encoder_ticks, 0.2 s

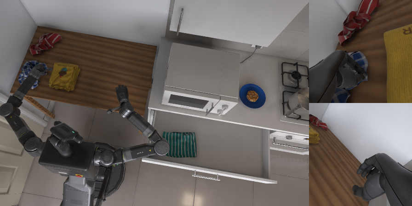R joints 109 73 -77 130 68 -55 43, 492 -207 1021, 39 17 -91, 83 37 42, 29, tips 15 24 124, 21 69 125, 4 69 125, -12 69 122, -27 71 109. L joints 85 54 -77 72 50 -63 56, 660 454 796, 4 2 -100, -86 -51 -4, 0, tips 15 -46 124, 22 -50 126, 7 -50 126, -12 -47 122, -28 -49 109. Torso joints 178. Base. Camera -52 -452 2441, 34 0 -94, 14 -99 5
3289,2882,1171,3525,2822,1425,2535,29,15,24,124,21,69,125,4,69,125,-12,69,122,-27,71,109,3015,2668,1169,2869,2617,1333,2683,0,15,-46,124,22,-50,126,7,-50,126,-12,-47,122,-28,-49,109,178,0,0,2048

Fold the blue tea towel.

3289,2882,1171,3526,2822,1425,2535,29,15,25,124,21,69,125,4,69,126,-12,69,122,-27,71,109,3033,2673,1179,2869,2630,1315,2662,0,20,-83,103,19,-29,115,5,-39,119,-12,-47,122,-28,-50,109,178,0,0,2048
